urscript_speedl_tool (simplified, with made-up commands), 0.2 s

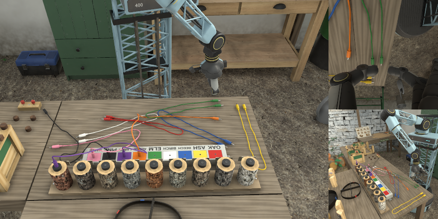R 218 864 1063, 12 99 8, -9 -7 99, 22, tips 0 -24 158, 30 125 157, 0 22 160, -30 124 157. Camera 1751, -1 69 73, 100 1 0

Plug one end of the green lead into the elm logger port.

speedl(in_tool([-0.053, 0.012, 0.114, 0.00, -0.02, 0.04]), a=5)
rq_move(218)
set_thumb([0.000, 0.000, 0.000])
set_index([0.000, 0.000, 0.000])
set_middle([0.000, 0.000, 0.000])
set_ring([0.000, 0.000, 0.000])
